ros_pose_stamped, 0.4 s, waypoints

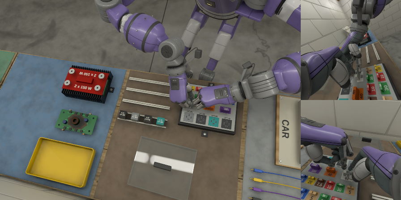R 508 166 61, -13 45 -88, 97 26 -1, 2, tips 15 34 124, 16 57 126, 7 45 63, -10 44 55. L 498 187 85, 15 -32 -94, -61 72 -34, 0, tips 21 -44 81, 17 -48 125, 6 -43 74, -10 -40 66. Base. Camera 800 256 827, -27 -28 -92, -54 84 -9
right_pose: {position: {x: 0.5083, y: 0.1656, z: 0.0612}, orientation: {x: -0.592, y: -0.768, z: -0.144, w: 0.196}}
right_gripper: {position: 0.0021}
right_thumb: {thumb_x: 0.0146, thumb_y: 0.0340, thumb_z: 0.1245}
right_index: {index_x: 0.0160, index_y: 0.0575, index_z: 0.1260}
right_middle: {middle_x: 0.0068, middle_y: 0.0448, middle_z: 0.0631}
right_ring: {ring_x: -0.0099, ring_y: 0.0436, ring_z: 0.0554}
left_pose: {position: {x: 0.4982, y: 0.1872, z: 0.0851}, orientation: {x: -0.331, y: 0.927, z: -0.178, w: 0.015}}
left_gripper: {position: 0.0000}
left_thumb: {thumb_x: 0.0212, thumb_y: -0.0440, thumb_z: 0.0805}
left_index: {index_x: 0.0171, index_y: -0.0480, index_z: 0.1246}
left_middle: {middle_x: 0.0060, middle_y: -0.0435, middle_z: 0.0744}
left_ring: {ring_x: -0.0098, ring_y: -0.0402, ring_z: 0.0663}
base: {forward: 0.0000, left: 0.0000, turn_left: 0.000}

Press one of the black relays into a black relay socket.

right_pose: {position: {x: 0.5551, y: 0.1233, z: 0.0769}, orientation: {x: -0.582, y: -0.778, z: -0.149, w: 0.186}}
right_gripper: {position: 0.0219}
right_thumb: {thumb_x: 0.0146, thumb_y: 0.0197, thumb_z: 0.1245}
right_index: {index_x: 0.0145, index_y: 0.0737, index_z: 0.1259}
right_middle: {middle_x: 0.0068, middle_y: 0.0438, middle_z: 0.0675}
right_ring: {ring_x: -0.0099, ring_y: 0.0404, ring_z: 0.0619}
left_pose: {position: {x: 0.4951, y: 0.2284, z: 0.1030}, orientation: {x: -0.331, y: 0.927, z: -0.178, w: 0.015}}
left_thumb: {thumb_x: 0.0212, thumb_y: -0.0441, thumb_z: 0.0806}
left_index: {index_x: 0.0172, index_y: -0.0474, index_z: 0.1245}
left_middle: {middle_x: 0.0057, middle_y: -0.0434, middle_z: 0.0738}
left_ring: {ring_x: -0.0098, ring_y: -0.0402, ring_z: 0.0662}
base: {forward: -0.0002, left: 0.0000, turn_left: 0.000}
